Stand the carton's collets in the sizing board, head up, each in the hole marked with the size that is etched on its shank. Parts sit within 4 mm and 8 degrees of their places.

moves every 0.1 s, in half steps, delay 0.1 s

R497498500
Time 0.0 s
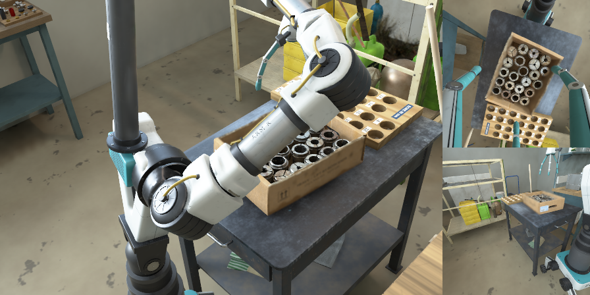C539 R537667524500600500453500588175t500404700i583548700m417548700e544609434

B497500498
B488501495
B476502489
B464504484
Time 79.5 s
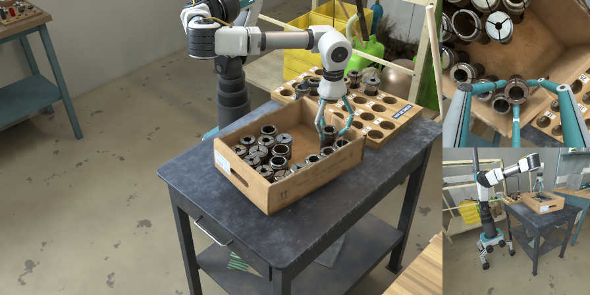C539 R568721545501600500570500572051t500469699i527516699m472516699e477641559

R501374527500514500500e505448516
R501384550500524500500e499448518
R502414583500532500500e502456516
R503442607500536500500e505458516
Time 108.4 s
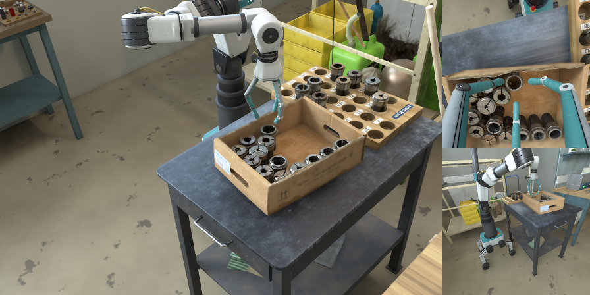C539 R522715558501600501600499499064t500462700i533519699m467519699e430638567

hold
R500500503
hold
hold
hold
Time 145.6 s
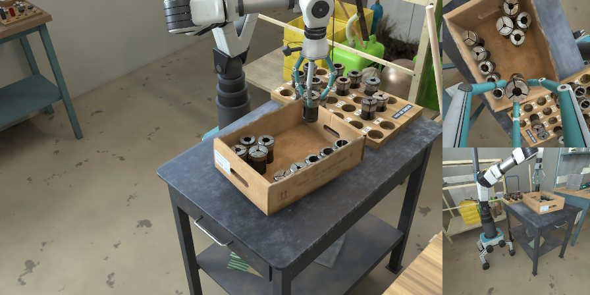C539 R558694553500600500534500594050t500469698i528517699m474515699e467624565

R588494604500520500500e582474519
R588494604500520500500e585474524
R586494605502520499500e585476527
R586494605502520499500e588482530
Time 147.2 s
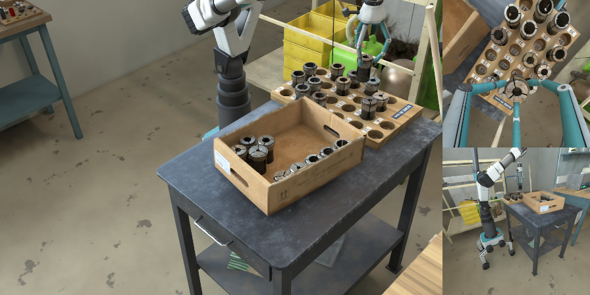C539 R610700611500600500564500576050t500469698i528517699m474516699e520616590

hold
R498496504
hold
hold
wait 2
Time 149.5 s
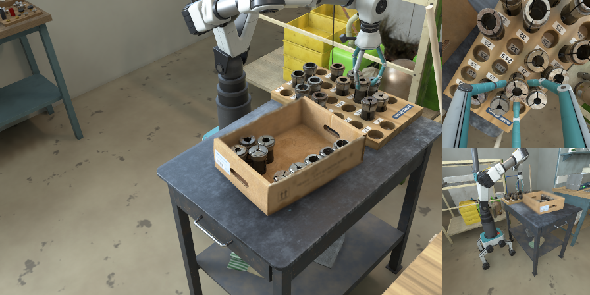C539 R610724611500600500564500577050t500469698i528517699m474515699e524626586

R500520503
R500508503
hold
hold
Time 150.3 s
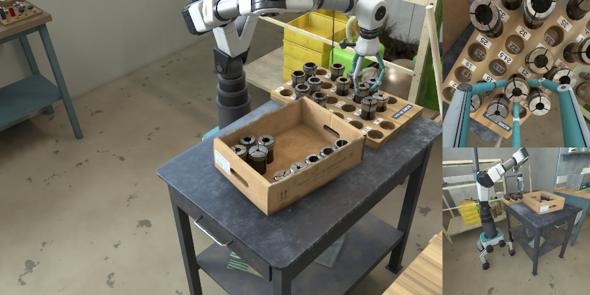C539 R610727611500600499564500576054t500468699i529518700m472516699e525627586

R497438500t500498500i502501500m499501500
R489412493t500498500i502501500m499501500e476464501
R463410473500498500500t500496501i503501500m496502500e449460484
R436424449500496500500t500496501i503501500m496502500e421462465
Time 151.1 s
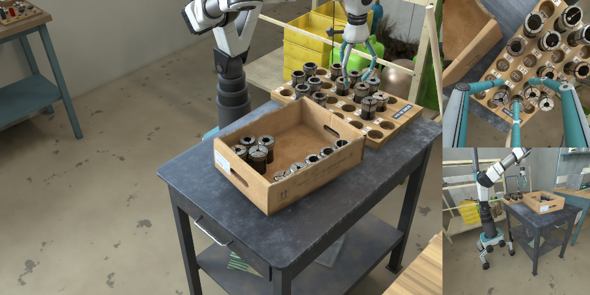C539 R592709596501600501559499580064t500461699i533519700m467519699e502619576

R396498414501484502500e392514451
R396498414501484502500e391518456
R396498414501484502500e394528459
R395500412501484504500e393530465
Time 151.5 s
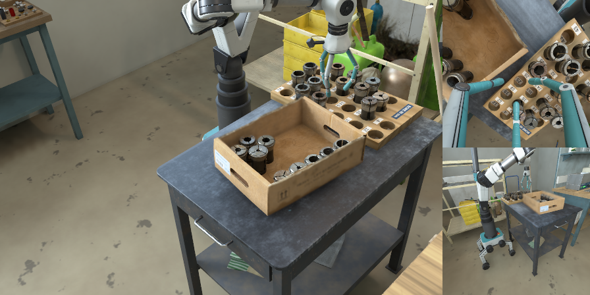C539 R573709580501600502551498586065t500461699i533519700m467519699e482621568

R396498414500484503500e394530472
R396496414500484503500e397528480
R396498414501484502500e397536482
R395498412502484503500e400538487
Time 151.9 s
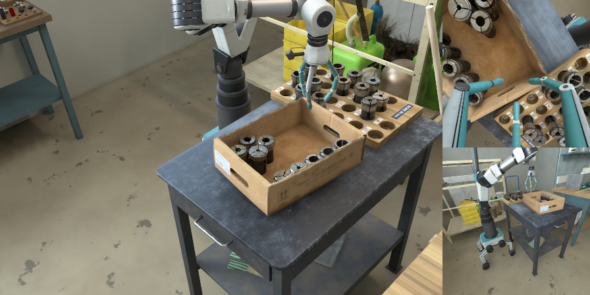C539 R555709565500600503543498590065t500461699i533519700m467519699e464626564

R396498414501484502500e404540492
R396498414501484502500e411538497
R396498414500484503500e416538500
R396498414500484503500e421538504
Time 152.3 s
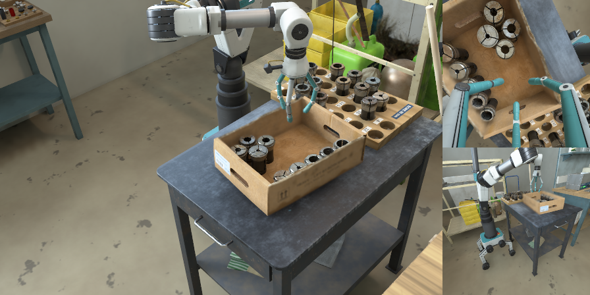C539 R537709549499600504534496594065t500461699i533519700m467519699e447633563

R396500414500484503500e425540506
R397508416501486502500e434540507
R406518424501490502500
R422528437500494503500
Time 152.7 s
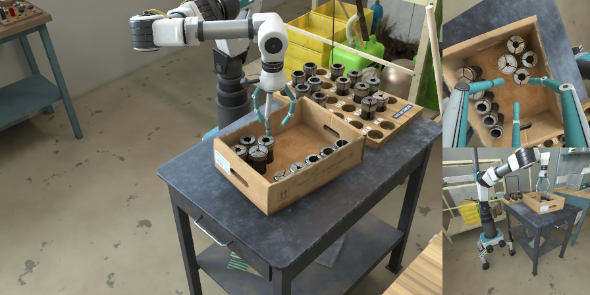C539 R519711535498600505526496597065t500461699i533519700m467519699e434639565

R449530459
R474528480
R491516495
R498506501
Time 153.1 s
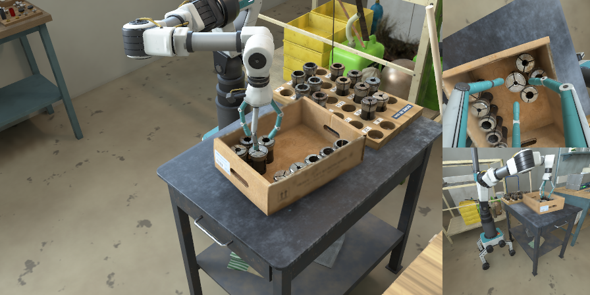C539 R512716529497600505525496597065t500461699i533519700m467519699e431644565

hold
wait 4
R502496503
hold
hold
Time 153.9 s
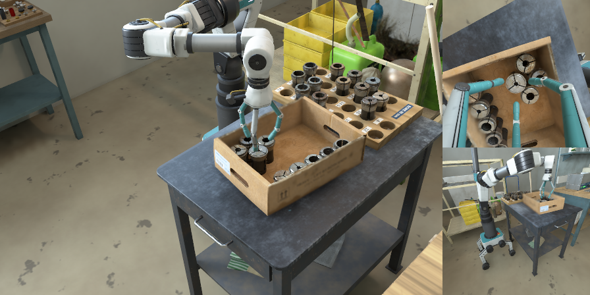C539 R512716529497600505525496597065t500461699i533519700m467519699e431644565

hold
R500504503
R500514503
R500530503
R500542503
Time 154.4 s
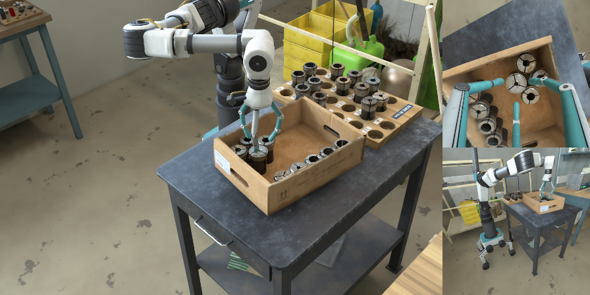C539 R512718529497600505525496597065t500461699i533519700m467519699e431644565

R498544501e499510498
R500540503499500498500
R500530503
R500524503t500502500i498499500m501499500
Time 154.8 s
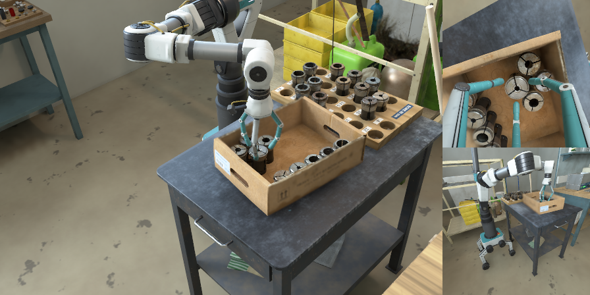C539 R512726529497600504525496597065t500461699i533519700m467519699e431646564

R500516503t500504499i495497499m505497499
R500512503t500502500i498499500m501499500
Rt500504499i495497499m505497499
Rt500499501i500500501m498501501
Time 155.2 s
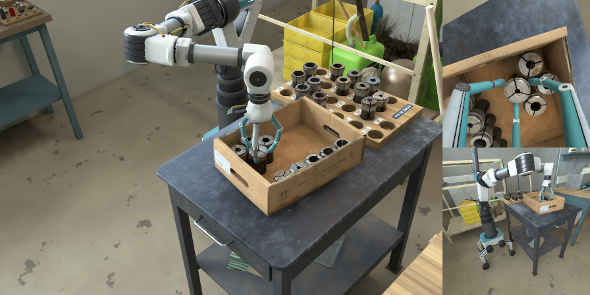C539 R512729529497600504525497597058t500464699i531518699m470517699e430647564

R500498503i501500500
Rt500503501i501500500m502499501
Rt500506499i493496499m508496499
Rt500513497i483490496m517490496
Rt500501500i499500500m501499500
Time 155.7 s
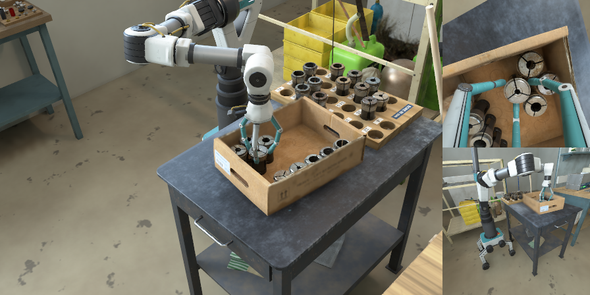C539 R512729529498600504525497597052t500468699i530517699m473516699e430647564

R501490502t500507499i490495498m511494498
R500476503t500515497i480489495m520489494
R500450503t500521494i473485491m527485490
R501416504
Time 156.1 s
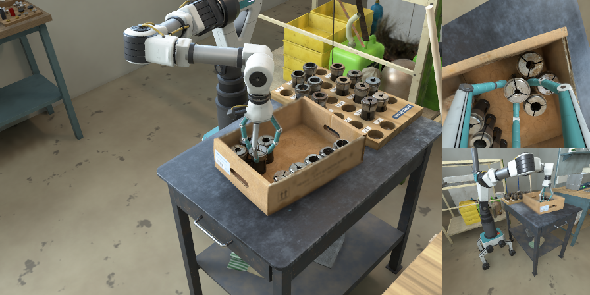C539 R512727528497600504525496597050t500470699i529517699m474515699e430647564

R502382503i474485492m526486491e505466506
R502364503500502500500i474484491e512458506
R520364509500506500500e527448504
R550382521500510500500e548444500
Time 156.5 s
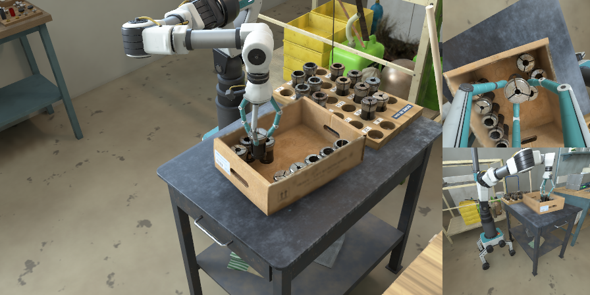C539 R513706529498600504526496597049t500471698i529517699m474515699e431640566

R586410531500516500500e575442494
R612440539500520500500e595446491
R626466543500522500500e605456491
R630482545500522500500e609460495
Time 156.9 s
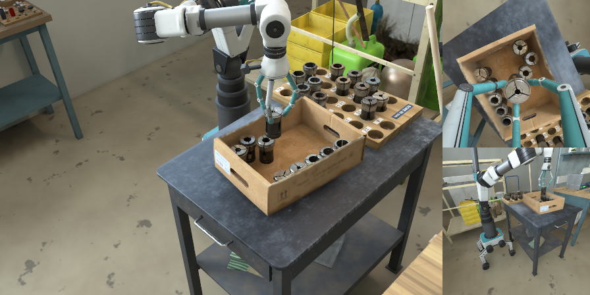C539 R530695534498600505536496593049t500471698i529517699m474515699e446630565

R633490545500524500500e611468499
R631492546500524500500e615472503
R633492545499524498500e619480505
R631494546499522498500e618484511
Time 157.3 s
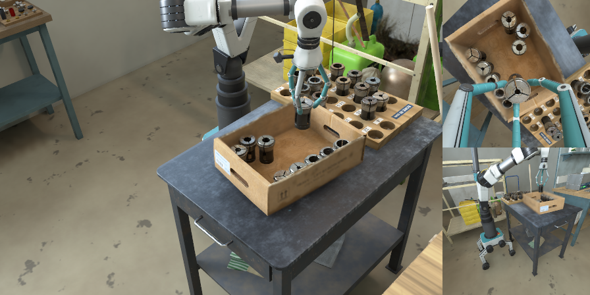C539 R553695541498600505549497587049t500471698i529517699m474515699e466624565

R633494545499522498500e621490517
R631494546499522498500e623494523
R633494545499524498500e626498530
R631494546499524498500e624502537
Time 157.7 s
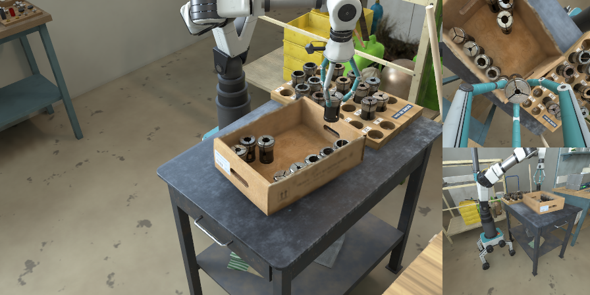C539 R576695548499600505560497580049t500471698i529517699m474515699e487622569

R631494546499522498500e629510543
R631498546497520500500e633518552
R623506543497518500500e625528554
R611518540499514498500e617538550
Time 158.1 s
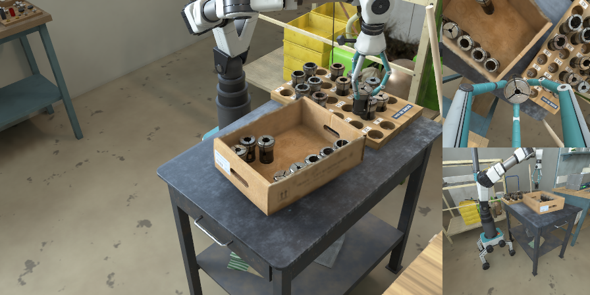C539 R599695555499600504570498572049t500471698i529517699m474515699e510624577

R583524531e588538540
R551522519e557530524
R520516509t500518495i473484491m527486491e525520509
Re510512500
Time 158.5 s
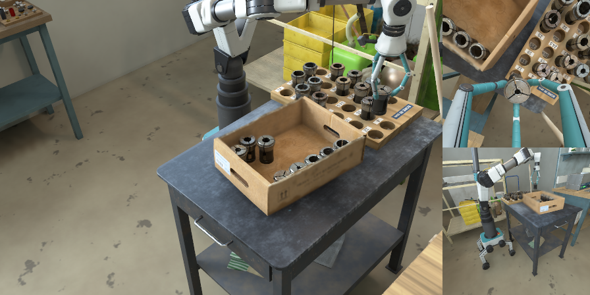C539 R611700559500600504572497569049t500471698i529517699m474515699e521628582

hold
hold
hold
hold
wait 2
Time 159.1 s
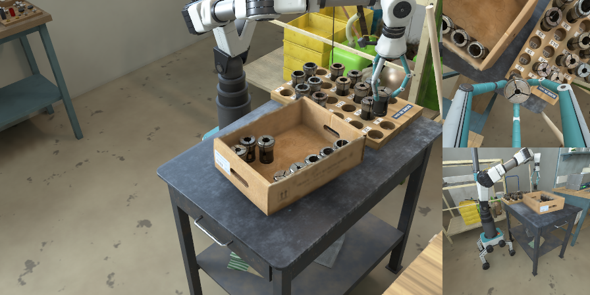C539 R610701559500600504572497569049t500471698i529517699m475515699e521629582

hold
R498494504
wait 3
R498508504
R498528504
R498562504502500499500e502530486
R498586501e499538483
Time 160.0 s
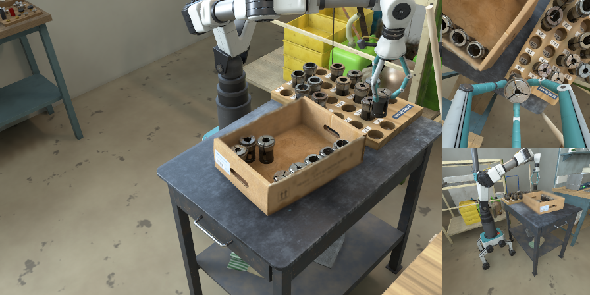C539 R610704559500600504572497569049t500471698i529517699m475515699e520631580

R500590503i472485491
R500580503
R500560503
R498550504
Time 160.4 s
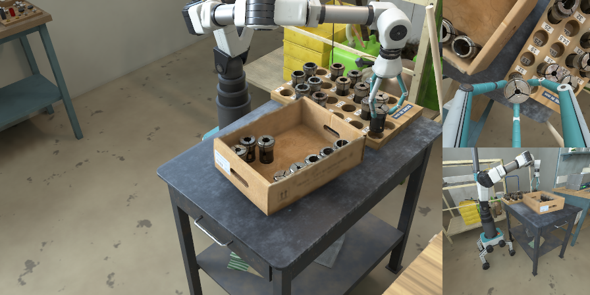C539 R610720558501600505572496569049t500471698i529517699m474515699e520637578

R498540504
R498534504e506522498
R498520504e507516499
Re507508502
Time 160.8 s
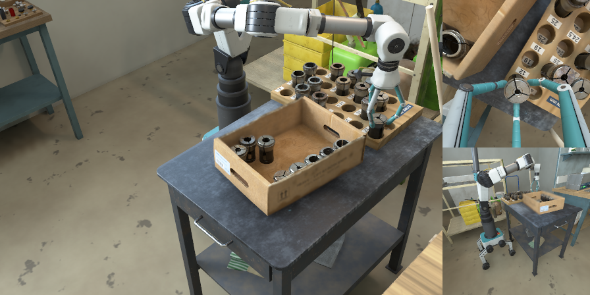C539 R610728558501600505572496569049t500471698i529517699m474515699e520640577

hold
hold
hold
R500498503t500513497i479488494m521490494
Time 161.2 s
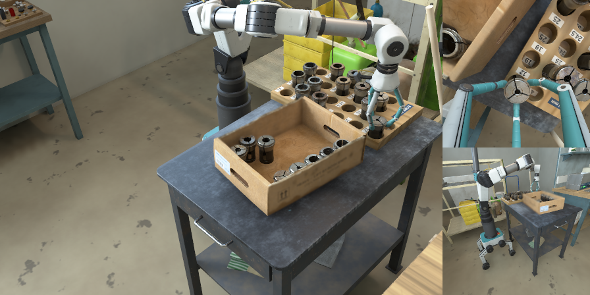C539 R610729558501600505572496569049t500471698i529517699m474515699e521640577

R500496503502500499500t500504499i493496498m507496498
R500484503t500499500i501500500m499500500
R498466504t500499500i501501500m499501500
R495434504t500499500i501501500m499501500
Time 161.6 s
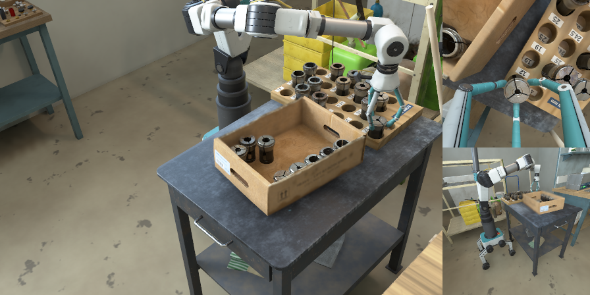C539 R610727558501600506572495569055t500468699i531518700m472516700e520640576

R484406502t500499500i501500500m499501500e485458507
R452406494t500496500i503501500m496502500
R416422487498500501500t500495500i502501500
R384450480
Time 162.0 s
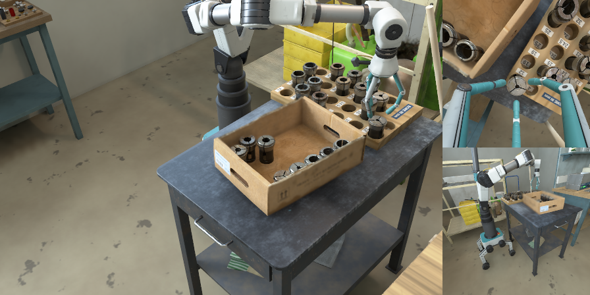C539 R604713558502600505572495569061t500464699i533519700m468518700e513631575

R367470478498500501500t500498501e373464455
R360486478498500501500e368472459
R361494480498500501500e369480466
R363496481497500502500
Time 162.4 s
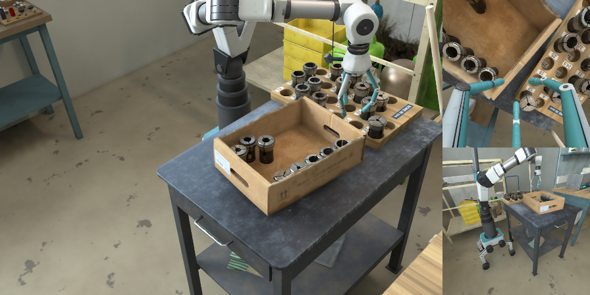C539 R581709553502600504572496569063t500462700i533519700m468519700e489625568

R363498481
R363498479e371508482
R363498479498500501500e369512489
R363498479e371518495
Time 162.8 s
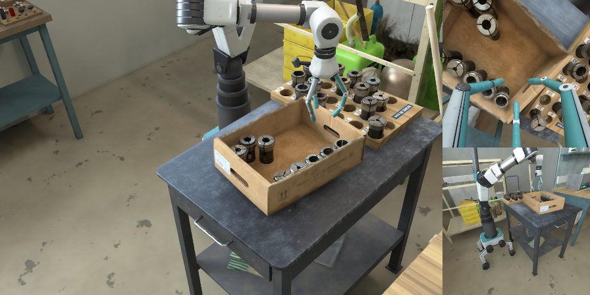C539 R557709549502600502572497569063t500462700i533519700m468519700e465625565

R364498480497500502500e372526499
R361502480e373536504
R365506482e374554505
R378518482e386574504
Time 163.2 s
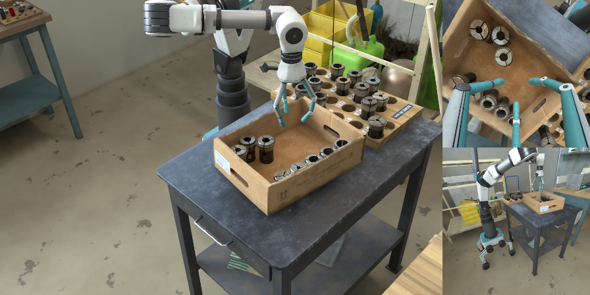C539 R533710545501600501572499569063t500462700i533519700m468519700e442630565

R398528484498500501500e405572506
R431532491
R462528497
hold
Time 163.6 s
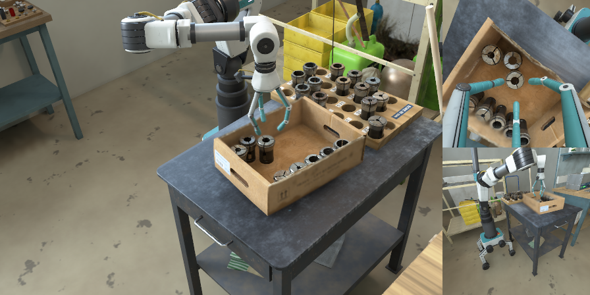C539 R519715542501600500572499569063t500462700i533519700m468519700e429640566

R497508502500500503500
R501500502
hold
hold
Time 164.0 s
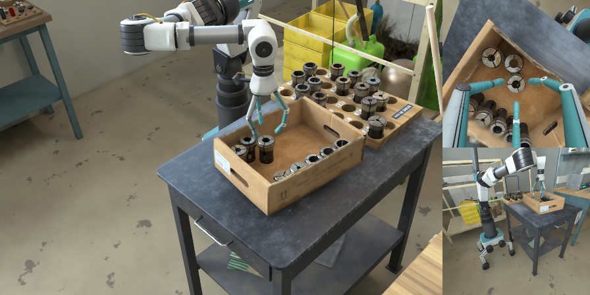C539 R518716542500600500572500569063t500462700i533519700m468519700e429641566

hold
hold
hold
R502498503
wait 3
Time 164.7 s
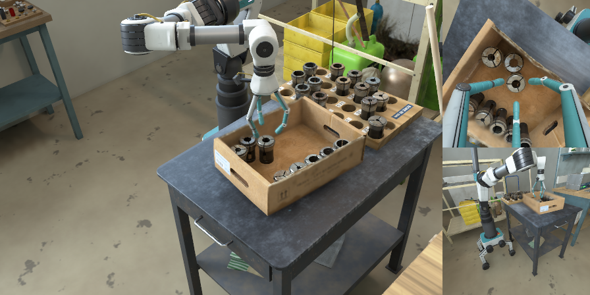C539 R518716542500600500572500569063t500462700i533519700m468519700e430641566

R500504503
R501514502
R501532502
R501544502
R500548503e498536491
